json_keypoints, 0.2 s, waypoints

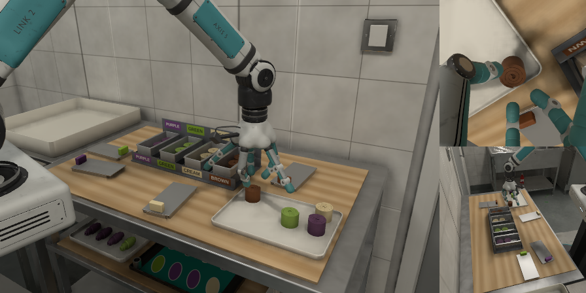R 589 -136 78, 0 0 -100, 98 21 0, 47, tips 0 -32 146, 112 -37 129, 18 26 146, -18 25 146, -112 -37 130. Base. Camera -31 -641 492, 65 65 -39, 70 -71 -2
{"arm": {"points": [588.9, -136.7, 197.9, 556.4, -143.4, 77.9, 621.4, -129.4, 77.9], "thumb": [0.0, -31.7, 146.4], "index": [112.5, -36.7, 129.1], "middle": [18.0, 25.5, 146.2], "ring": [-18.1, 25.0, 146.3], "little": [-111.8, -36.6, 130.1]}, "base": [0.0, 0.0, 0.000]}

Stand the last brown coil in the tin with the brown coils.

{"arm": {"points": [588.6, -136.5, 175.3, 558.1, -142.9, 55.2, 619.9, -129.7, 55.4], "thumb": [0.0, -29.2, 146.4], "index": [112.5, -36.8, 129.0], "middle": [17.0, 23.0, 146.2], "ring": [-16.6, 23.0, 146.3], "little": [-113.0, -37.1, 128.9]}, "base": [0.1, 0.1, 0.001]}
